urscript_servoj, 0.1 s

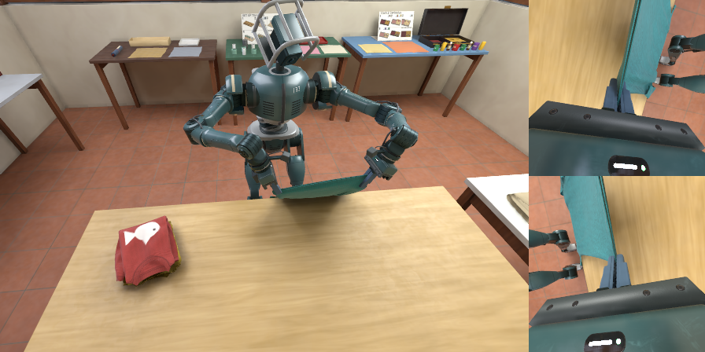R joints 89 29 -72 74 -81 85 -46, 568 -90 213, 7 43 -90, 100 1 8, 3. L joints 88 41 -71 70 -78 91 -60, 573 220 210, 6 -41 -91, -100 0 -6, 3. Torso joints 345. Base. Camera 1137 -212 842, -71 9 -70, 12 99 1
servoj([1.5478, 0.5090, -1.2621, 1.2845, -1.4100, 1.4874, -0.8111]) # right
rq_move(249) # right
servoj([1.5357, 0.7240, -1.2333, 1.2242, -1.3636, 1.5959, -1.0506]) # left
rq_move(249) # left
set_torso([0.345])
set_base([0.000, 0.000, 0.0000])

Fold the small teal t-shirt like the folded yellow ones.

servoj([1.5467, 0.5007, -1.2655, 1.2620, -1.4143, 1.4889, -0.8240]) # right
rq_move(248) # right
servoj([1.5367, 0.7113, -1.2352, 1.1958, -1.3691, 1.5964, -1.0664]) # left
rq_move(255) # left
set_base([0.000, 0.000, -0.0001])
